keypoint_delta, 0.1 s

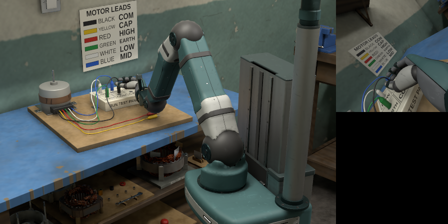R -185 654 1924, -90 4 44, 44 0 90, 10, tips 15 34 124, 24 58 126, 6 59 126. Base. Camera 760, 0 37 93, 100 0 0

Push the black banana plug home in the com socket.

R500500500502500504497500494t500504500i500495500m500502500 B500500500
